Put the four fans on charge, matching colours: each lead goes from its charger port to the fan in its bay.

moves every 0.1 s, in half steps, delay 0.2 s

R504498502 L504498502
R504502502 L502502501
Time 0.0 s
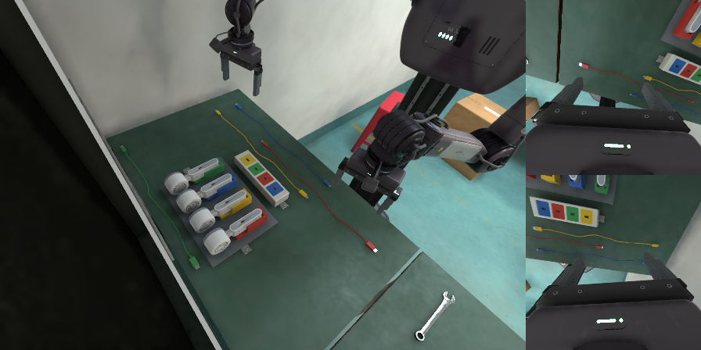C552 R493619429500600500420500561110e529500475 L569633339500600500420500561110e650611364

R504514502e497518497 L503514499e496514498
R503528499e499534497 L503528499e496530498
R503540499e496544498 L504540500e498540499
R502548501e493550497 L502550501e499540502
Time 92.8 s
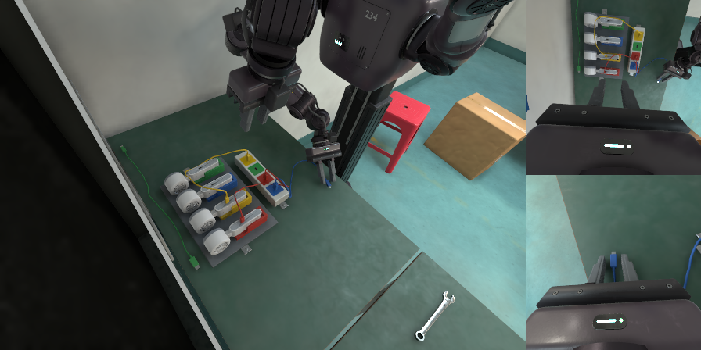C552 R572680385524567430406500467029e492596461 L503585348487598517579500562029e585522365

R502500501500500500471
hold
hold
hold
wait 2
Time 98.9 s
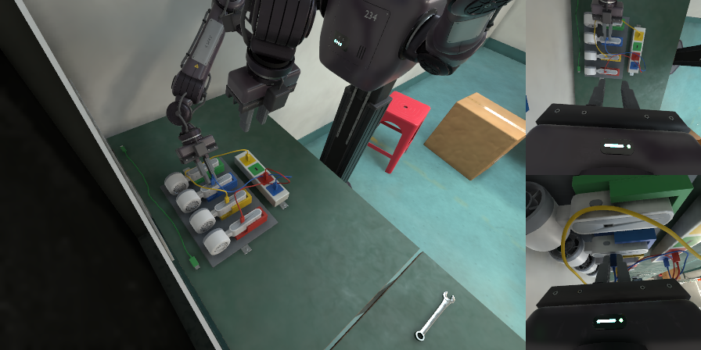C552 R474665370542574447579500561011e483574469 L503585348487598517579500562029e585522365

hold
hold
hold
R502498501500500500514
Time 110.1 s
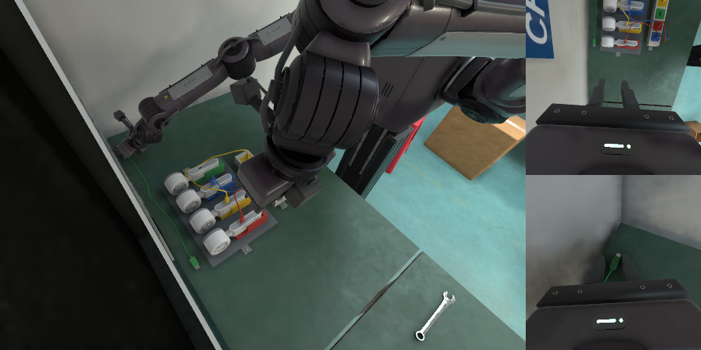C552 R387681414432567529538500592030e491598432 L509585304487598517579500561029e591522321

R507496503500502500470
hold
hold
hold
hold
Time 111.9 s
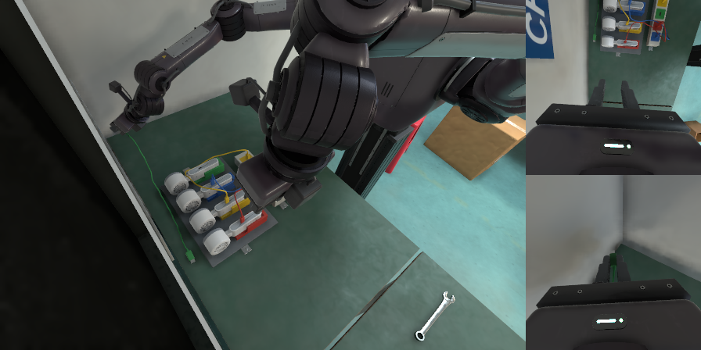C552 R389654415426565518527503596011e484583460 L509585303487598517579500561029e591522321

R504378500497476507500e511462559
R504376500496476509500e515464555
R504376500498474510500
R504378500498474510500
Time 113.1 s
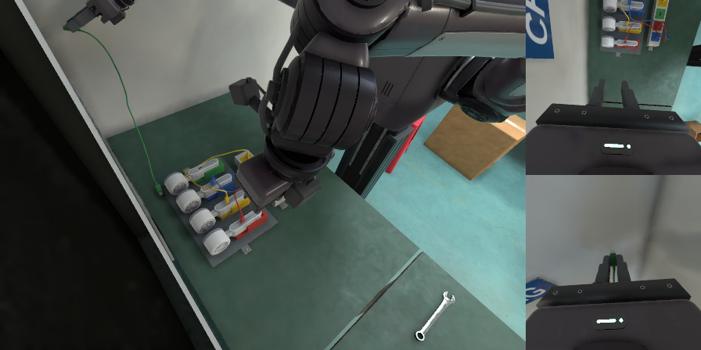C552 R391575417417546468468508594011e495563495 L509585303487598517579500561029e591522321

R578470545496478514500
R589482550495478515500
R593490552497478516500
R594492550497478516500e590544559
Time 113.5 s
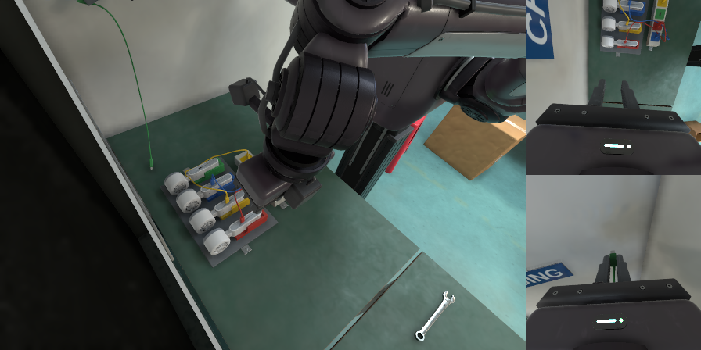C552 R405564424419536453452506587011e505566508 L509585304487598518579500561029e591522321

R594494550496480514500e588548547
R591492551498484510500
R587494551499490506500
R581496549
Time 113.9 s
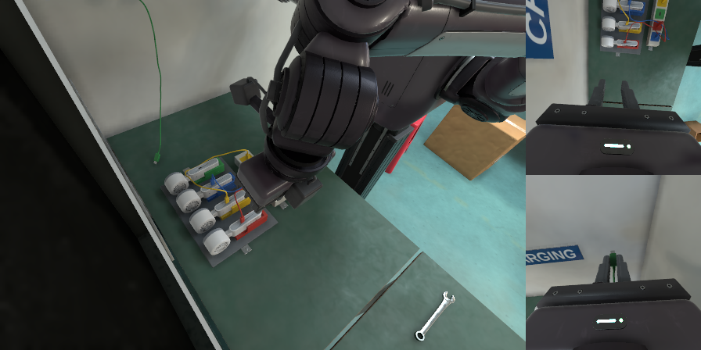C552 R425563436424526441439501579011e525577522 L509585304487598517579500561029e591522321

R563496536
R539498521
R518498510
hold
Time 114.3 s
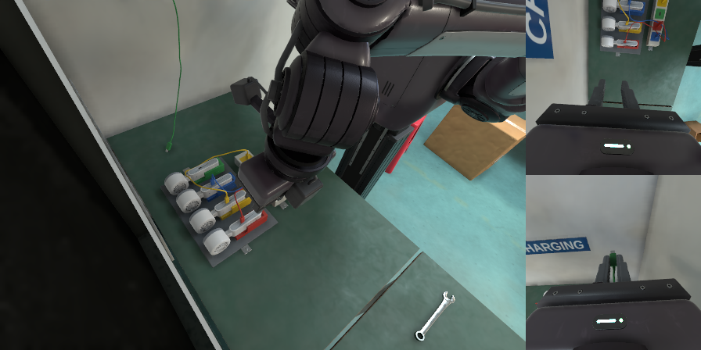C552 R440562446425524438436500577011e542584527 L509585304487598517579500561029e591522321

hold
hold
R511504494510494507500e496502498
R517516486523486512500e496498500
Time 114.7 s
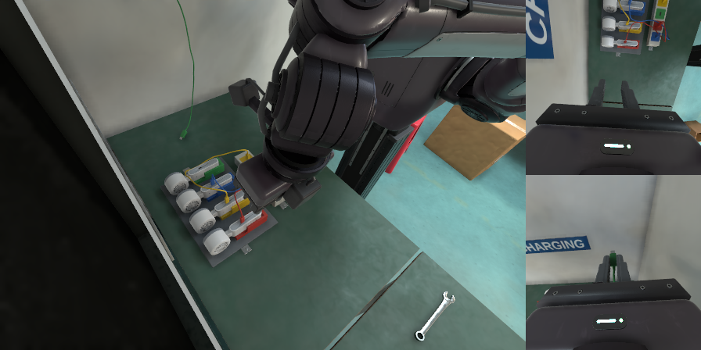C552 R441562446425524438436500577011e544585527 L509585304487598517579500561029e590522321

R526532474541474520500e496490500
R534544462559462530500e491482500
R541550457565454537500e492476503
R543554456566450540500e490478502
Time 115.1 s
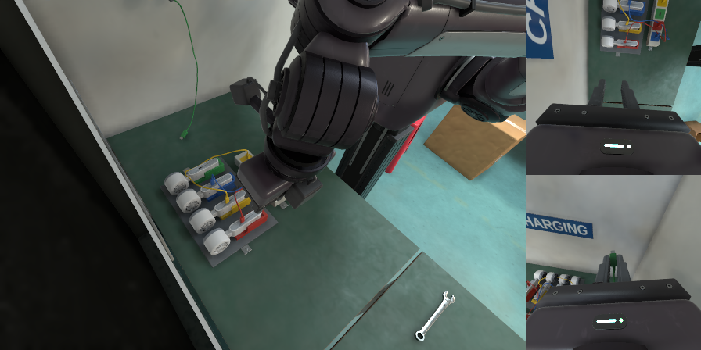C552 R445567442431531434427474564011e544584527 L509585304487598517579500561029e591522321

R543554456562444542500e485478500
R543554458560442544500e477474499
R541556457555438544500
R534556456552436547500
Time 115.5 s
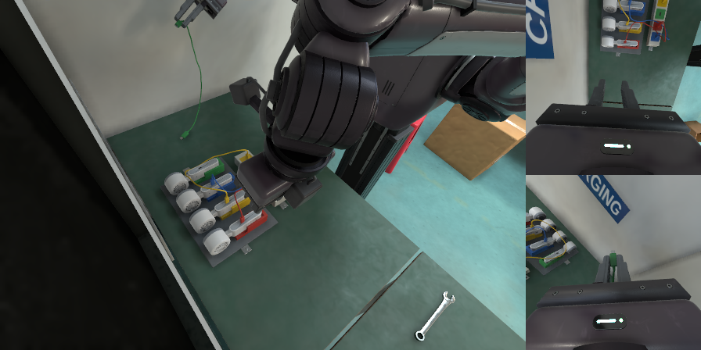C552 R453579433448545428428432510011e542580528 L509585304487598517579500561029e591522321

R525560454547432547500
R518564453544430545500
R514566454536428547500
R514566454532426547500
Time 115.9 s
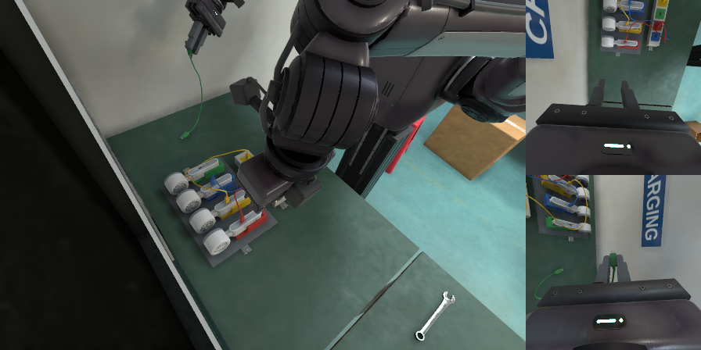C552 R460593423467558426465419452011e535574526 L509585304487598517579500561029e591522321

R514564454529424548500
R514564454525422548500
R514564454519420546500
R514564454516418544500
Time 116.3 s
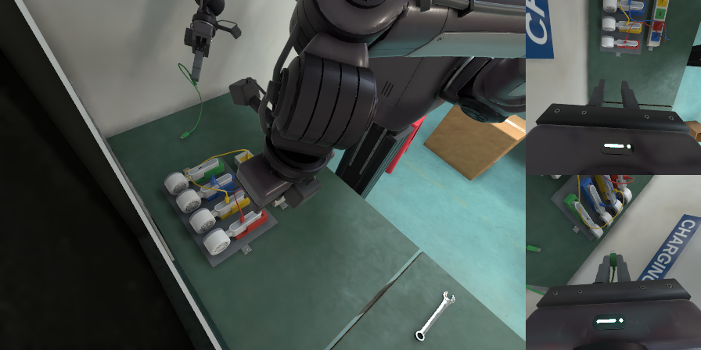C552 R462608412487568428528432432011e522570521 L509585304487598517579500561029e591522321

R513562455509418543500
R512562457506416542500
R510558463499414541500e436510437
R507554468496414540500e442502433
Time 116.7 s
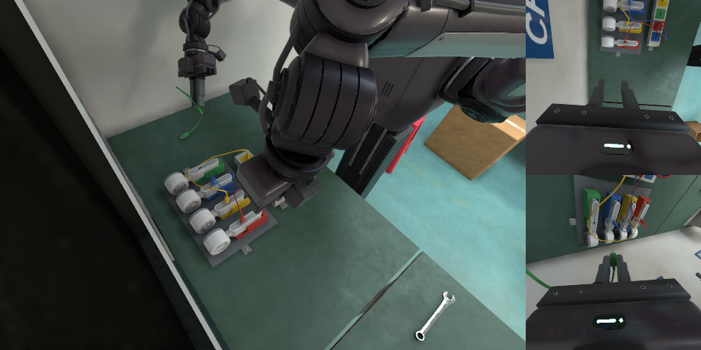C552 R464623402508574433582457462011e507570511 L509585304487598517579500561029e591522321

R503550473490414537500e447502427
R501550477487416534500e447508422
R499548478485426529500e453508423
R499548478485438524500
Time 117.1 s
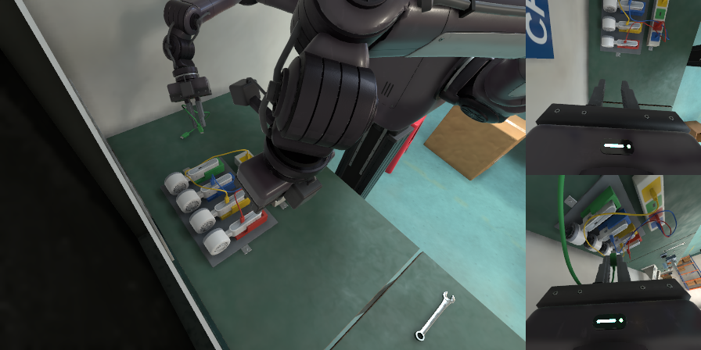C552 R465635395529576441595483525011e495572496 L509585304487598517579500561029e591522321

R496548479489460515500
R494548478495482507500
R495546476
R494542478
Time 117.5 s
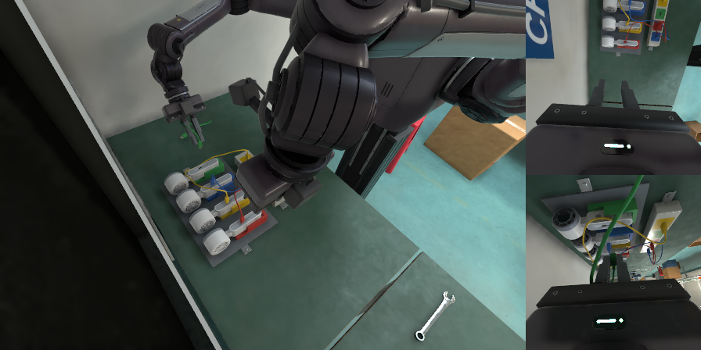C552 R463646390540575448580499560011e488574482 L509585303487598517579500561029e591522321

R497530486
R500518491
R502508495
hold
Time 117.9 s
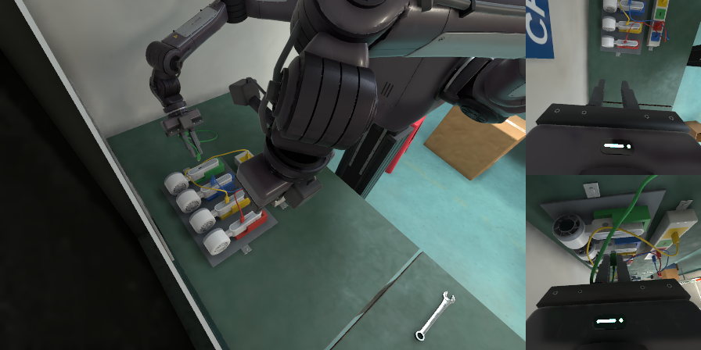C552 R462655386540575448579500561011e486577475 L509585303487598517579500561029e591522321

hold
hold
R502506501
R501516503
R503526503
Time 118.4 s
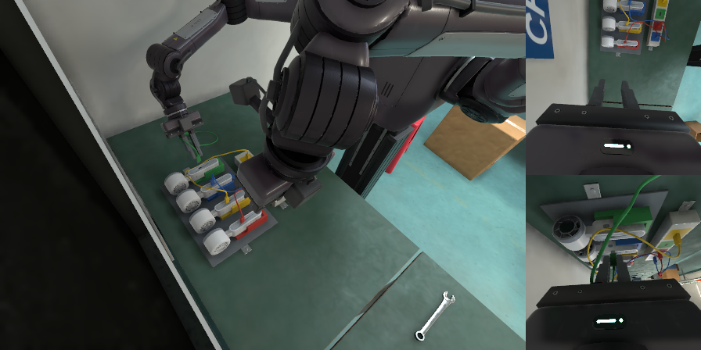C552 R462656386540575448579500561011e486577474 L509585304487598517579500561029e591522321

R504530502499498502500
R504526502
R503518499
R504514500
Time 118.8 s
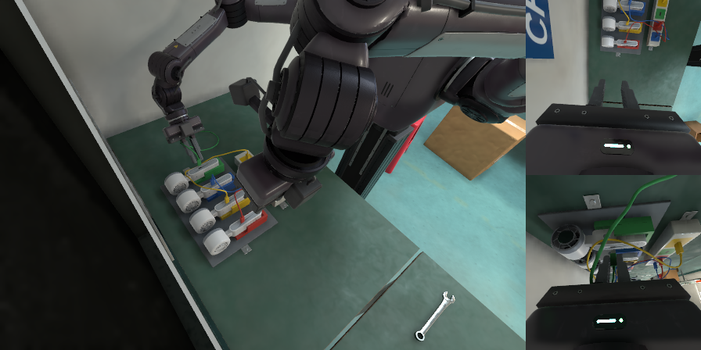C552 R462662386540575448579500562011e485579473 L509585304487598517579500561029e591522321

R504514502502500501500
R504522502
R504530502
R504534502
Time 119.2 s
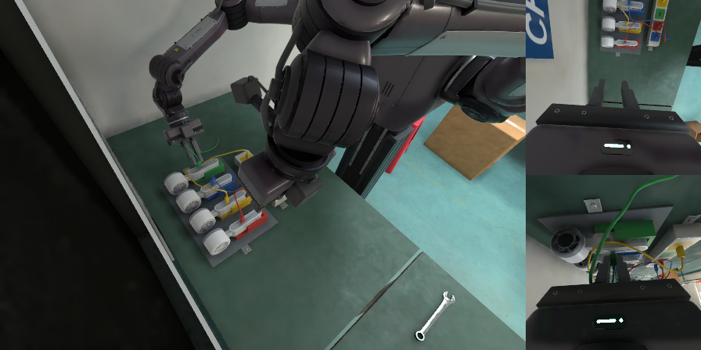C552 R461663386540575447579501562011e485581472 L509585304487598517579500561029e591522321

R504536502
hold
hold
R504512502
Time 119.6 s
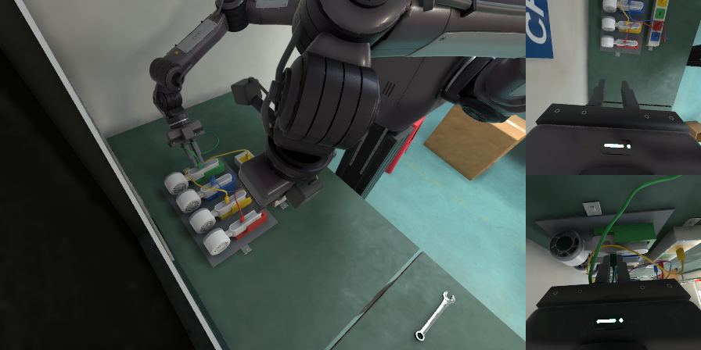C552 R462665386541574447578501562011e485582471 L509585304487598517579500561029e590523321

R504502502
R502500501
hold
R504500500
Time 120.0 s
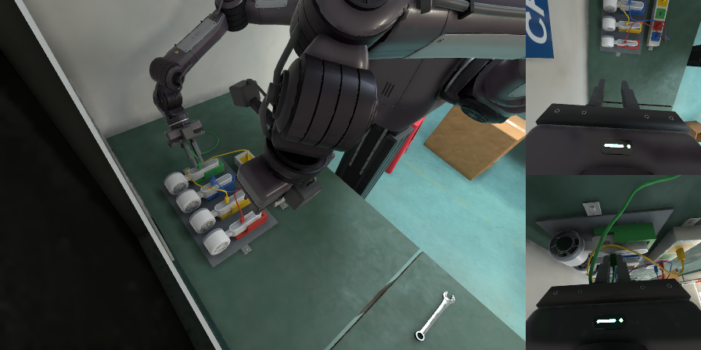C552 R462665386541575448579500562011e485581471 L509585303487598517579500562029e590523321

R504500500
R504500500502500501514
hold
hold
hold
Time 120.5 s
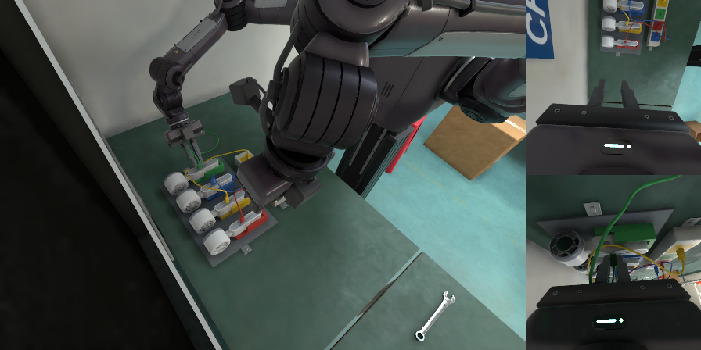C552 R462665386540576448579500562011e485581472 L509585304487598517579500561029e591522321

hold
hold
hold
hold
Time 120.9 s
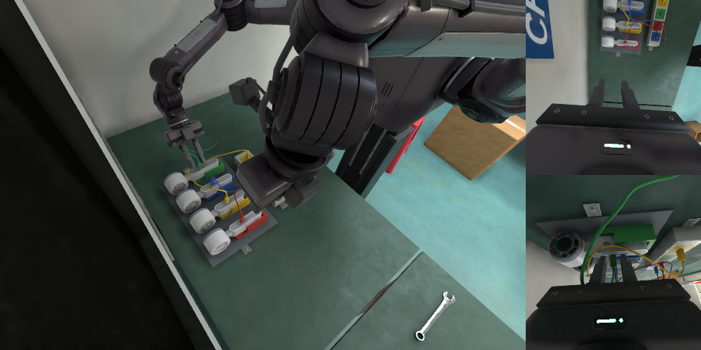C552 R462665386540576449579500562025e485581472 L509585304487598517579500561029e591522321

hold
R498490505500502500509
R493478510
R489462521
R484450528
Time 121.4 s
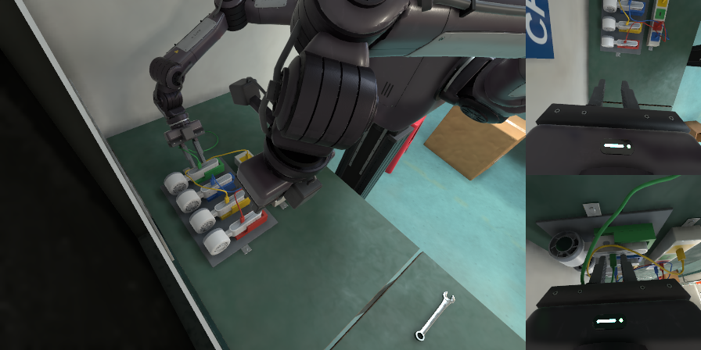C552 R461665387540576448579500561025e485581472 L509585303487598517579500561029e591522321

R485446524
R489448519
R496452509503506497500
R502456501510518493500
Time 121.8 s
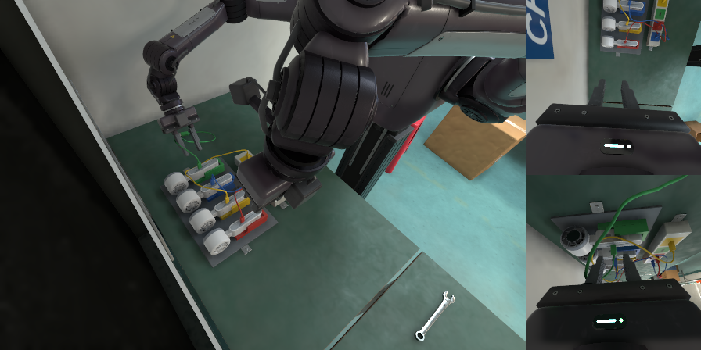C552 R457655392540576448579500561034e486576475 L509585304487598517579500561029e591522321

R503458499519540486500
R501460498527562479500
R498460499528574475500
R498460499527582473500
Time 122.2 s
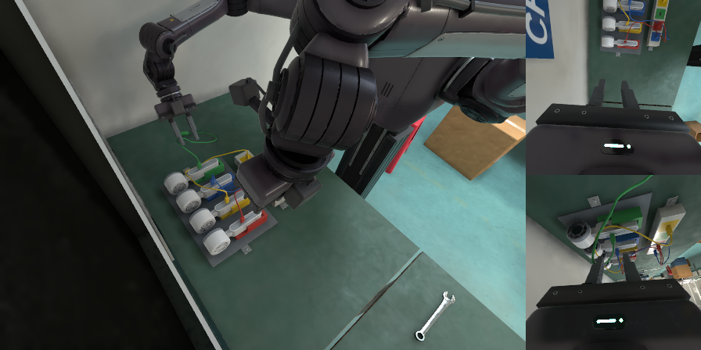C552 R456645393536578448588491547034e487573480 L509585303487598517579500561029e591522321

R498462499525586472500
R495468502523586473500
R484480511518588473500
R477492518514588473500e506494516
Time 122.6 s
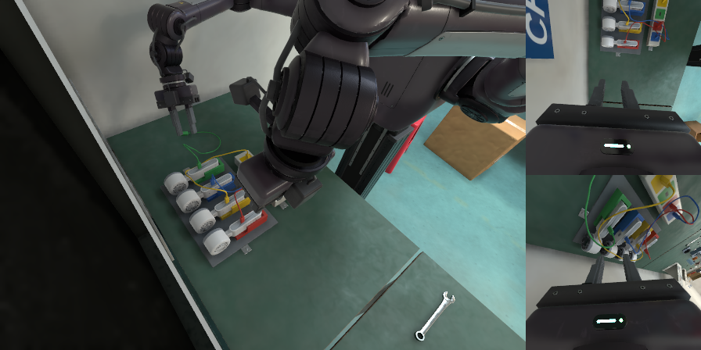C552 R455637393520583448594469486034e490573487 L509585304487598517579500561029e591522321

R470502524509588474500
R466506529505590474500
R466510529500590474500
R466510529498590475500
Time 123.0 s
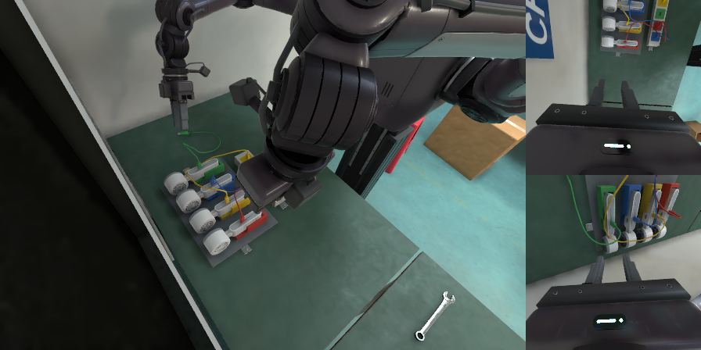C552 R450635396503587450556457429034e492572491 L509585304487598517579500561029e591522321

R466506529494590478500
R466506529492590479500
R466508529485590478500
R466508529483590479500
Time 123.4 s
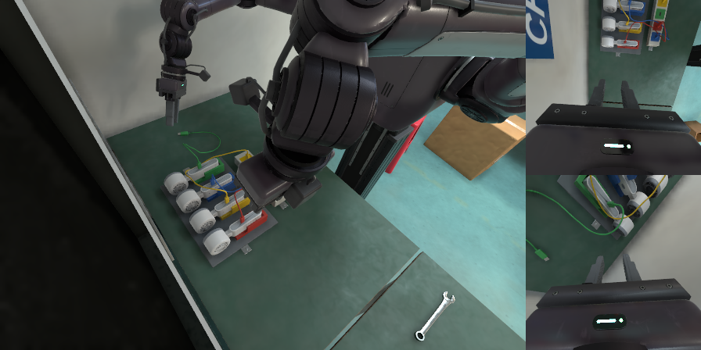C552 R441637403486587453490452413034e495574496 L509585304487598517579500561029e591522321

R465506530478588481500
R466508529474588484500
R468510528472588484500
R474512526468586484500
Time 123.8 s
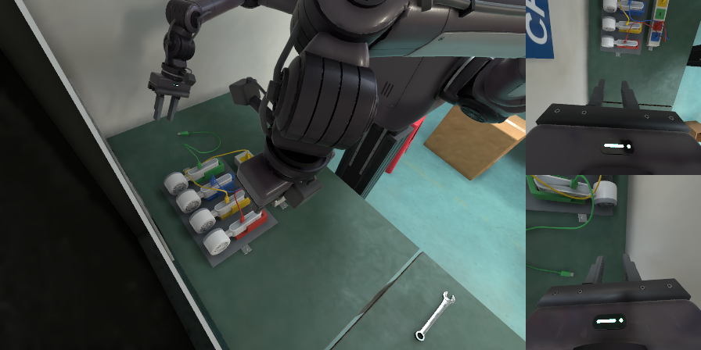C552 R433639409468585458432449448034e498575500 L509585304487598517579500561029e591522321

R478518521464584488500
R482522516461582489500e502500505
R485526515456582490500
R484526512453580493500
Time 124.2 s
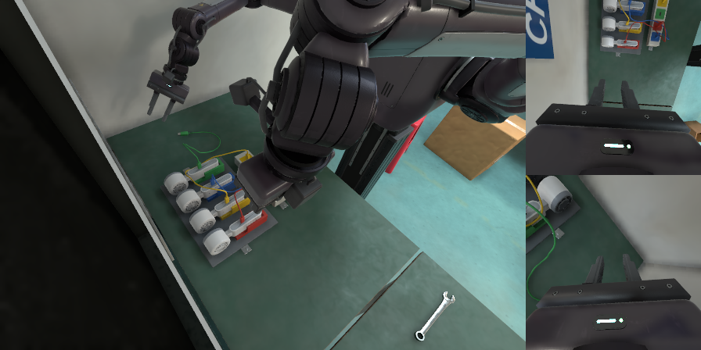C552 R426643415452580464413454514034e500576502 L509585304487598517579500561029e591522321

R485530513450578494500
R486526511450574495500
R488526512455560498500
R490528513465546500500
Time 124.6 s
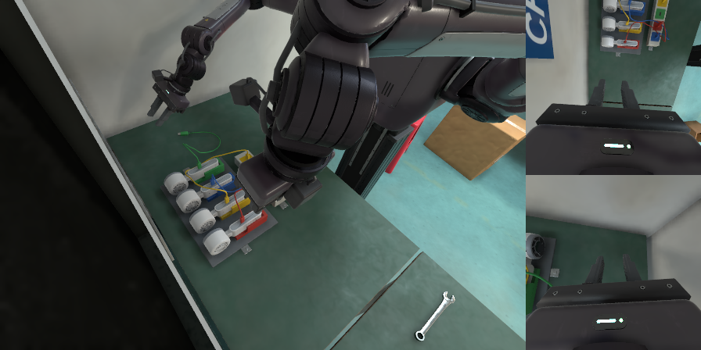C552 R422649418437572472438476575034e500577503 L509585304487598517579500561029e591522321

R490528513480526500500
R491526511492510499500
R495518507
R498510504
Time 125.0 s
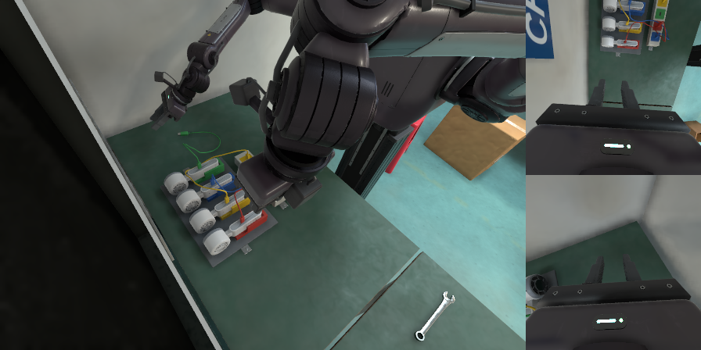C552 R419656421429567478469499595034e500580502 L509585304487598517579500561029e591522321

R501502503
hold
hold
R503498499 B496500500
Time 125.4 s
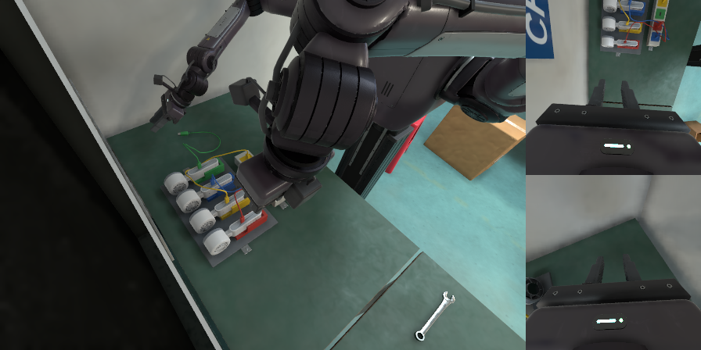C552 R417659422429567478470500595034e500581501 L509585304487598517579500561029e591522321

B484500500
B468501500
B455501500
B451501500
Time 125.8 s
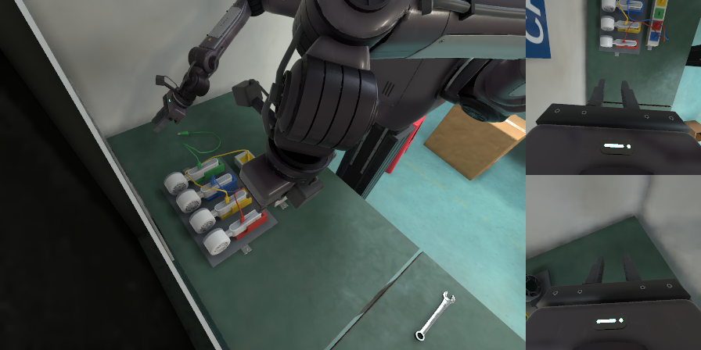C552 R420660423430567478470500595034e502581503 L511586305487598518579499561029e593522322

B456500501
B469500501
B486500500
hold
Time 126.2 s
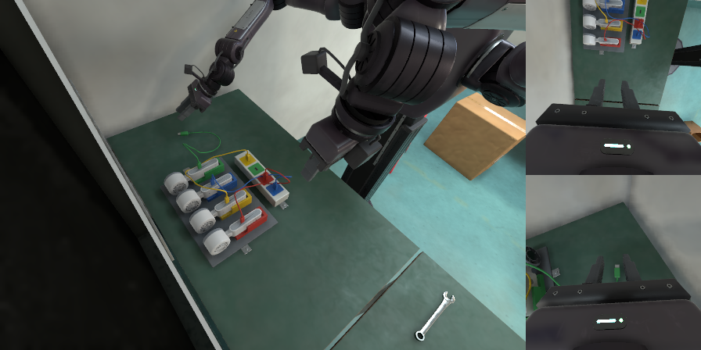C552 R439658438429566477470500595034e518581515 L531583320486598517579501562029e610522334

hold
hold
hold
hold
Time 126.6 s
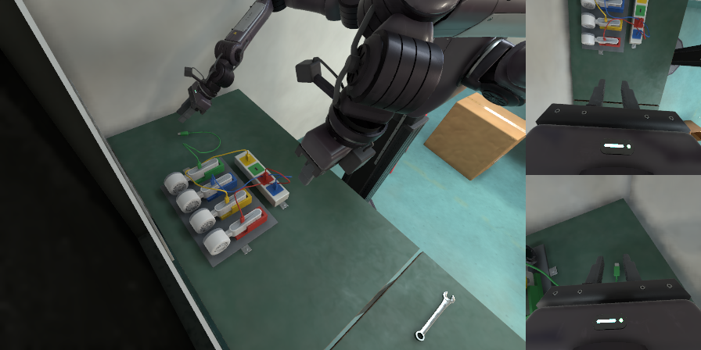C552 R437660436430567478470500595034e520581516 L528586318487598518579499562029e611523337

R507494505499500502500
hold
hold
hold
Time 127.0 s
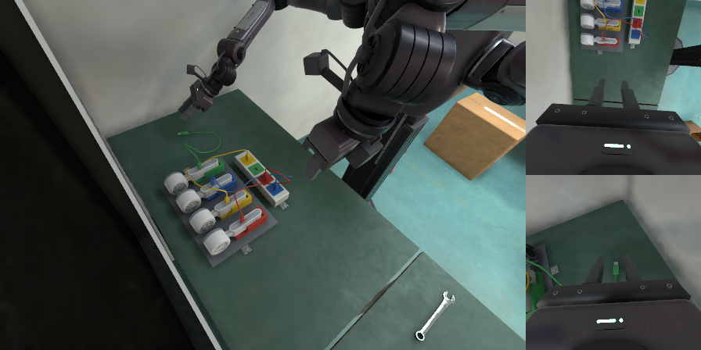C552 R439659438429566477470500595034e521581517 L531584320486598517579500562029e612522336

R504512500500502500500
R505528502500504500500
R505554504500506500500
R503572503500508500500
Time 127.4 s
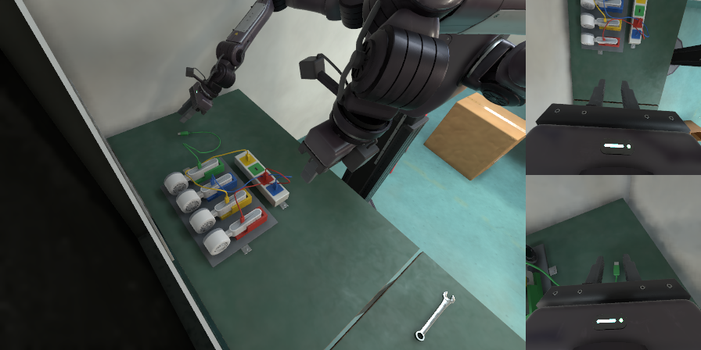C552 R438662437429567478471500596034e520581517 L530585319487598517579500562029e612522336

R502572501500506500500
R503560499502504501500
R504536500
R504516502
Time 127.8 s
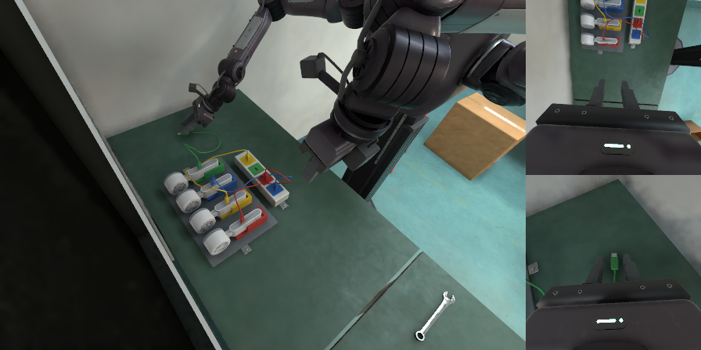C552 R438677438428567482475500597034e518588512 L530585319487598517579500562029e612522337

R502504501
hold
hold
hold
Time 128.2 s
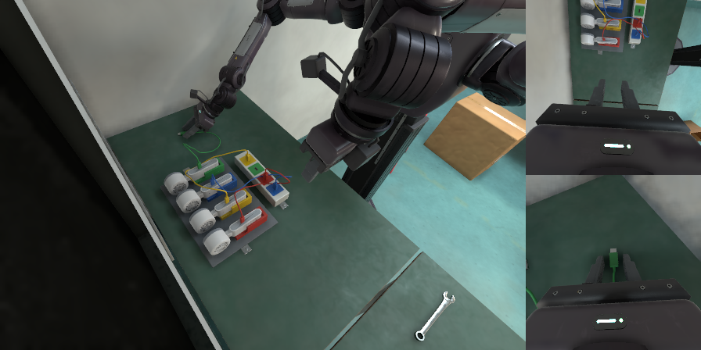C552 R438681438428567482476499597034e518591510 L530585319487598517579500562029e612522336

R502498501500500500466
hold
hold
hold
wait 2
